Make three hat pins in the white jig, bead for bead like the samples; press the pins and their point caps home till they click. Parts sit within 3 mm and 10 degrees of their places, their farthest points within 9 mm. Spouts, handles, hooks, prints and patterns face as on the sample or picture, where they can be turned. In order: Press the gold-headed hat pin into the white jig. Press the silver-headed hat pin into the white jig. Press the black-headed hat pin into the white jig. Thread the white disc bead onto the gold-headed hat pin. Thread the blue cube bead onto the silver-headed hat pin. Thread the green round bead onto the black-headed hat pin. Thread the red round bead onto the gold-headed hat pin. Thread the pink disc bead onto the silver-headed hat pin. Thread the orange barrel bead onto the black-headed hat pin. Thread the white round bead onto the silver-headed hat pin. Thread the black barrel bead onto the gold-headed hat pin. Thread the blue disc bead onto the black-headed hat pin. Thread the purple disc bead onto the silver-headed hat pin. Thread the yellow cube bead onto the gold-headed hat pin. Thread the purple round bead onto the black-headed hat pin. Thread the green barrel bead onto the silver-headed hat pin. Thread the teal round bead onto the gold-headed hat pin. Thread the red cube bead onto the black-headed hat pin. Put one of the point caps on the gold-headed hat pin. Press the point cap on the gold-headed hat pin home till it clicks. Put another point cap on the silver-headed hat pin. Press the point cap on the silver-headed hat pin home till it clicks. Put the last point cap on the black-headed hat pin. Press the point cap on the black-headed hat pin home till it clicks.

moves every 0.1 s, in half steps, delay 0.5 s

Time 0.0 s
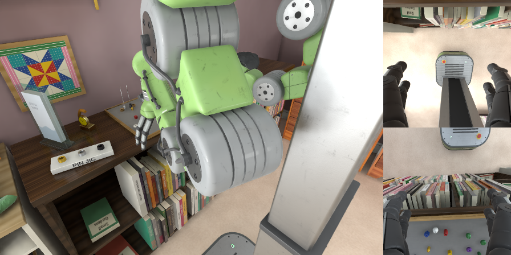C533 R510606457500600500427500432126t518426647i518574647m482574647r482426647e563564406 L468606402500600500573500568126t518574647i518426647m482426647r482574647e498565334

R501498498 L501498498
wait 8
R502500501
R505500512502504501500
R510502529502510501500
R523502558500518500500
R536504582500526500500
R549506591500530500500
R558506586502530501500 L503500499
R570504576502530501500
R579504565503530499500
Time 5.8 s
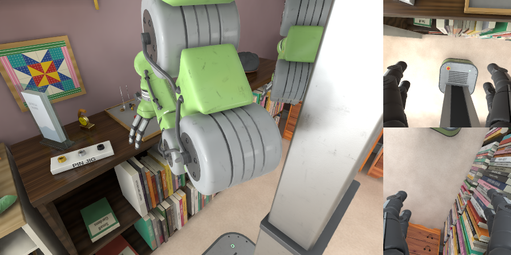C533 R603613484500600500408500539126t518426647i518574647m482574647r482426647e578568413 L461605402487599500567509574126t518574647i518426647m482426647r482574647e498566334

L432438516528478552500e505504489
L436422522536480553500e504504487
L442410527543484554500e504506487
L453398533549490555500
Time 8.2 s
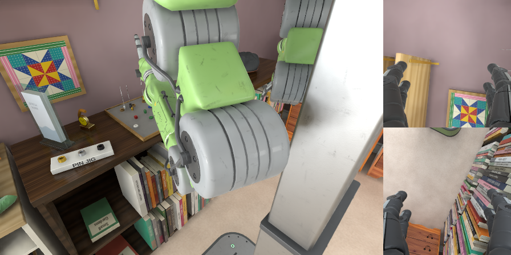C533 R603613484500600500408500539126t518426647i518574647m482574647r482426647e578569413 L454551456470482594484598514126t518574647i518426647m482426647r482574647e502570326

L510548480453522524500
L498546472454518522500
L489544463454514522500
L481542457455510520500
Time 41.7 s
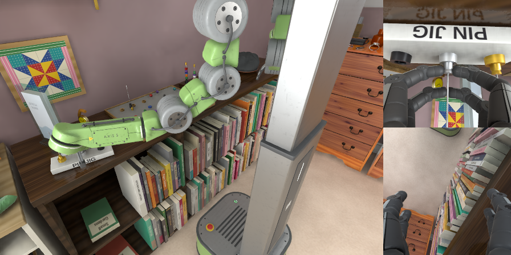C533 R617613557500600500407500536126t518426647i518574647m482574647r482426647e594569486 L387621408461563567413500450011t518514631i518487631m482493629r482507629e485577390

Lt500499500
hold
Lr500501500
hold
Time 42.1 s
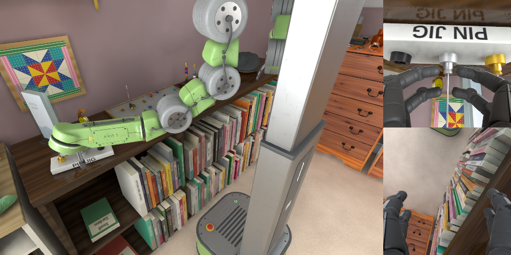C533 R617613557500600500407500536126t518426647i518574647m482574647r482426647e594569486 L387621409461563567413500450023t518520630i518481631m482483630r482516630e485577390

hold
L503476499
L502450501
L501420512
L502406528
L503414557498500499500
L503438584495502496500m500499500
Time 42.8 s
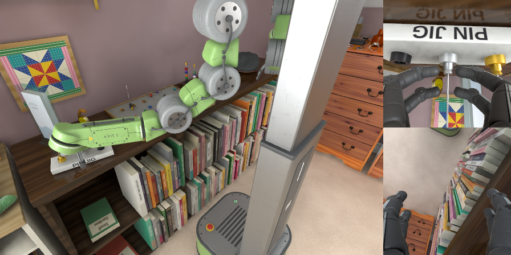C533 R617613557500600500407500536126t518426647i518574647m482574647r482426647e594569486 L388621409461563567413500450022t518519630i518481631m482482630r482519630e485577390

L505464603494502495500
L506480610493500496500
L512490613493500496500
L514490612495500497500t500501500i500499500m500499500r500501500
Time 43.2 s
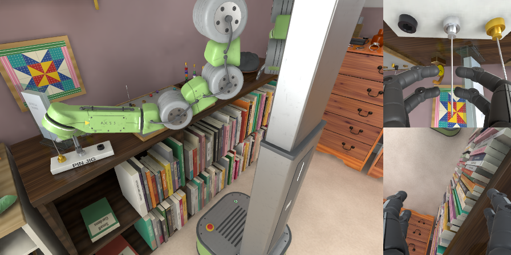C533 R616613557501600500407500536126t518426647i518574647m482574647r482426647e594569486 L387605412461563567414500450022t518519630i518481631m482482630r482519630e486574391

L522490609495500496500
L527490609495500497500
L531490609495502497500
L537492607493502496500
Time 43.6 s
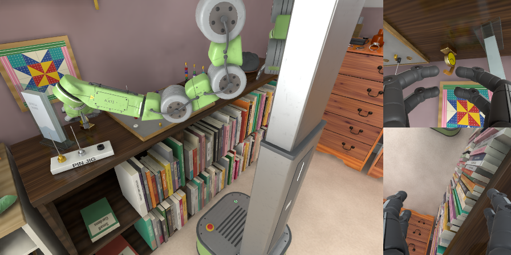C533 R617613557501600500407500536126t518426647i518574647m482574647r482426647e594569486 L389598434463568564414500450022t518519630i518481631m482481630r482519630e487572397

L540490604494500495500
L544490602495500496500
L548492602495500497500
L552492599495500497500t500501500i500499500m500499500r500501500
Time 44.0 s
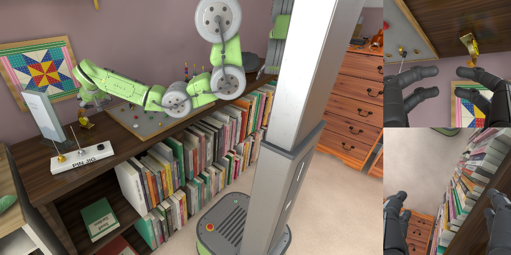C533 R617613557501600500407500536126t518426647i518574647m482574647r482426647e594569486 L393597457465571560414500450024t518520630i518480631m482480630r482520631e488572404

L553490593495500497500
L549492582495502496500
L539494561
L526496542498500499500
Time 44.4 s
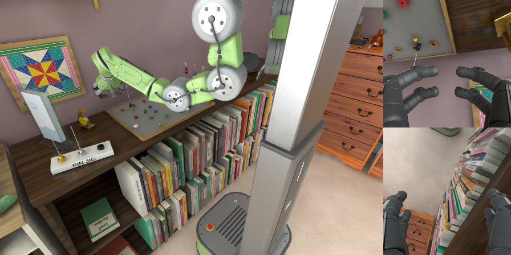C533 R617613558501600500407500536126t518426647i518574647m482574647r482426647e594569486 L402596478467575557413500450024t518520630i518480631m482480630r482520631e490571412

L514498520
hold
hold
hold
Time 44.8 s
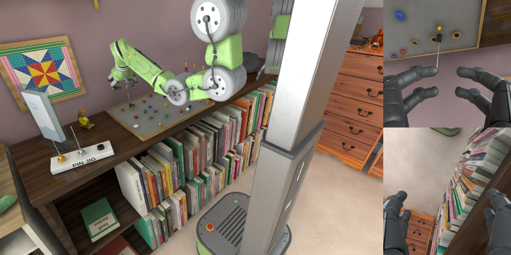C533 R617614558500600500407500536126t518426647i518574647m482574647r482426647e594569486 L412594497469578554413500450026t518521630i518479631m482479630r482521631e491569419

hold
hold
L500498496
hold
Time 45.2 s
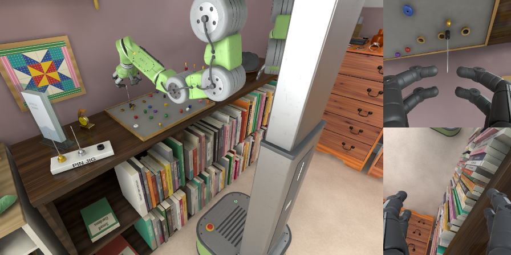C533 R617614558500600500407500536126t518426647i518574647m482574647r482426647e594569486 L414594501469579553413500450026t518521630i518479631m482479630r482521631e491568421

hold
hold
L489506519
L479516539
L474542549
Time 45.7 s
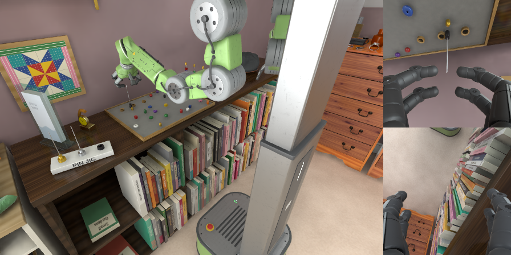C533 R617614558500600500407500536126t518426647i518574647m482574647r482426647e594569486 L414594501469579553413500450026t518521630i518479631m482479630r482521631e491568421

L476574544500500500500
L485594526
L496594507
L502576496
L502552496
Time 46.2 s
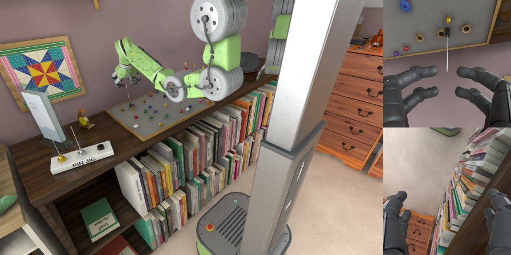C533 R617613557500600500407500536126t518426647i518574647m482574647r482426647e594569486 L411596506469579553413500450026t518521630i518479631m482479630r482521631e488568426

L499526497
L501510498
hold
hold
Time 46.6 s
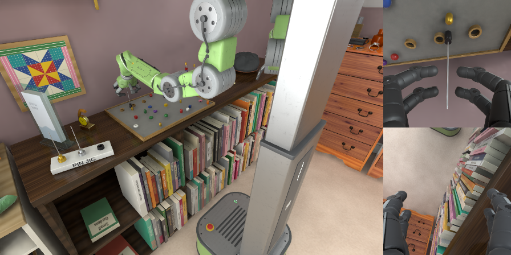C533 R617614558500600500407500536126t518426647i518574647m482574647r482426647e594569486 L409612511470579553413500450026t518521630i518479631m482479630r482521631e486571427

L499512497
L498524499
L499530497
L501524498
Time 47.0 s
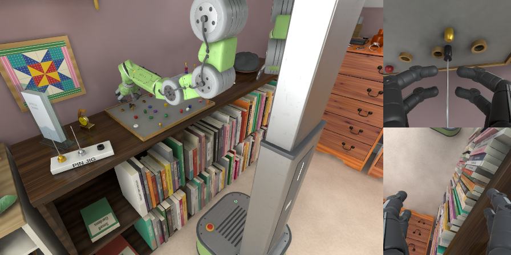C533 R617613557500600500407500536126t518426647i518574647m482574647r482426647e594569486 L409620511469579553413500450026t518521630i518479631m482479630r482521631e487573427

L501514498
hold
hold
Lt500497500i500503499m500502500r500497500
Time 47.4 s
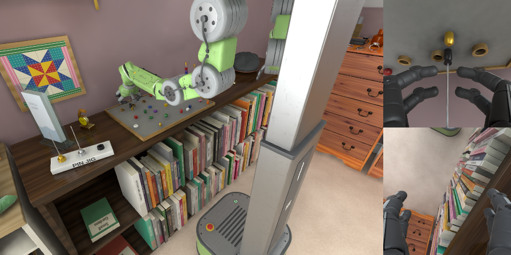C533 R617613557500600500407500536126t518426647i518574647m482574647r482426647e594569486 L409623511469579553413500450026t518521630i518479631m482479630r482521631e487574427

Lt500495500i500505499m500505500r500495500
Li500505500r500495500
Lt500497500i500505500m500505500r500495500
Lt500498500i500505500m500505500r500495500
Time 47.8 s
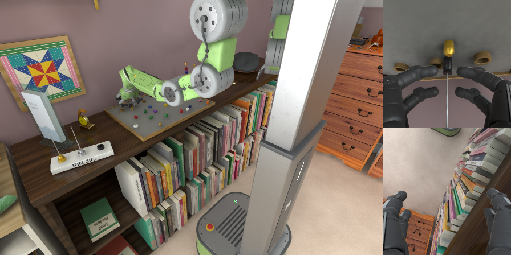C533 R617613558500600500407500536126t518426647i518574647m482574647r482426647e594569486 L409626511469579553413500450026t518521630i518479631m482479630r482521631e487574427

Lt500498500i500505500m500505500r500495500
Lt500497500i500505500m500505500r500495500
Lt500497500i500505500m500505500r500495500
Lt500501500i500500499m500505500r500495500
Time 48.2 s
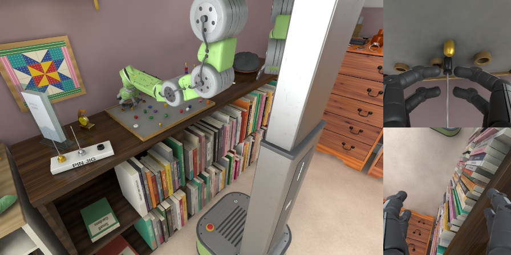C533 R617614557500600500407500536126t518426647i518574647m482574647r482426647e594569486 L409626511469579553413500450017t518516630i518483630m482483630r482516631e487574427

Li500499500m500505500r500495500
Lm500505500r500495500
Lt500497499i500504499m500502499r500498499
Lt500494498i500509496m500505496r500494496
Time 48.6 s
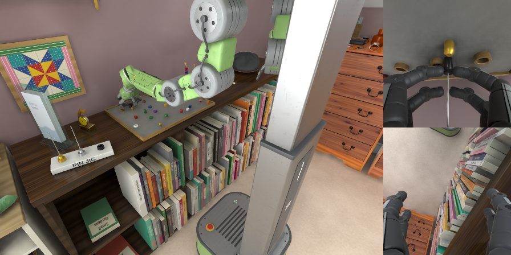C533 R617613558500600500407500536126t518426647i518574647m482574647r482426647e594569486 L409626511469579553413500450010t518514631i518488631m482489630r482510631e487574427

Lt500491496i500512494m500509493r500491493
hold
Lt500492496i500512494m500509495r500491494
Lr500491495
hold
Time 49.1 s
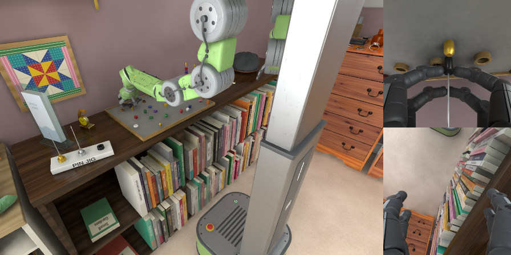C533 R617614558500600500407500536126t518426647i518574647m482574647r482426647e594569486 L409626511469579553413500450010t518514630i518488631m482493631r482506631e487574427

hold
L500482487
L500464473
L498458450
L498466428
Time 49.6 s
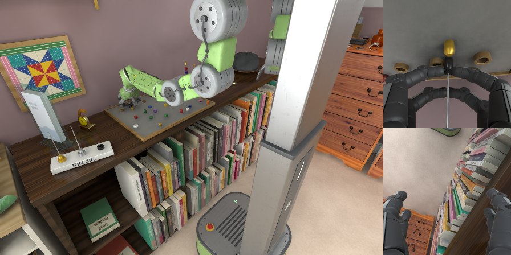C533 R617613557500600500407500536126t518426647i518574647m482574647r482426647e594569486 L409626511469579553413500450008t518513631i518489631m482494629r482505629e487574427

L495478406
L494484395
L493492387
L494494386
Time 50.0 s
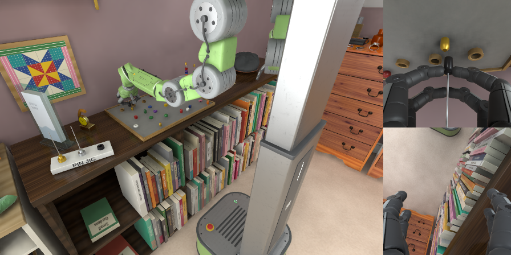C533 R617614558500600500407500536126t518426647i518574647m482574647r482426647e594569486 L408621508469579553413500450008t518513631i518489631m482494629r482505630e487574426

L494496386
L494494386
L492494385
L492494385
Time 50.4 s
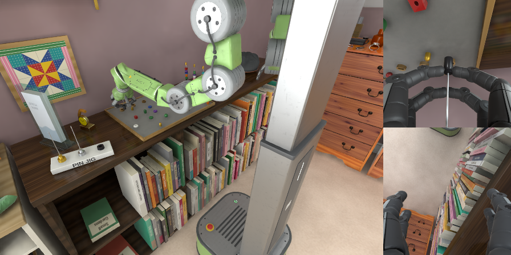C533 R617613557500600500407500536126t518426647i518574647m482574647r482426647e594569486 L407617489469578554413500450008t518513631i518489631m482494629r482505630e492576417

L494494386
L494494386
L494494386e500490478
L493494387
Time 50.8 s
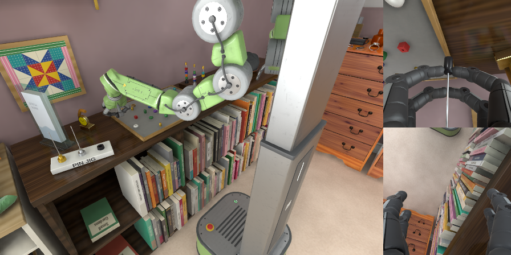C533 R617613557500600500407500536126t518426647i518574647m482574647r482426647e594569486 L406616466469578554413500450008t518513631i518489631m482494629r482505630e497577408

L494498395
L496504404
L498506428
L500510451
